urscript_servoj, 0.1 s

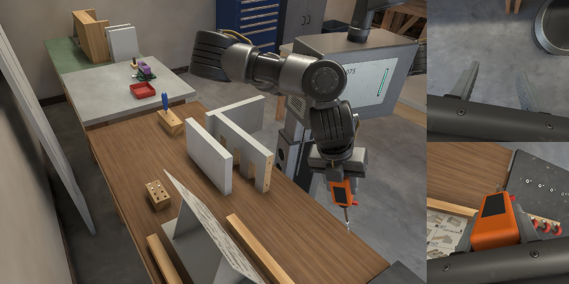R joints 134 52 -122 112 -63 37 18, 473 -295 433, -1 37 -93, 69 68 26, 42. L joints 119 76 -113 107 -73 21 34, 459 456 329, 15 -35 -92, -99 -3 -15, 54. Torso joints 807. Base. Camera 885 -718 937, -78 22 -59, 27 96 -1
servoj([2.3420, 0.9065, -2.1269, 1.9560, -1.1026, 0.6462, 0.3205]) # right
rq_move(158) # right
servoj([2.0786, 1.3275, -1.9791, 1.8667, -1.2821, 0.3644, 0.5962]) # left
rq_move(130) # left
set_torso([0.807])
set_base([0.000, 0.000, 0.0000])

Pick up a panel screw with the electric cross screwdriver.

servoj([2.3430, 0.9064, -2.1267, 1.9524, -1.1038, 0.6492, 0.3180]) # right
rq_move(181) # right
servoj([2.0749, 1.3216, -1.9799, 1.8609, -1.2786, 0.3646, 0.5961]) # left
set_base([-0.001, 0.000, -0.0148])
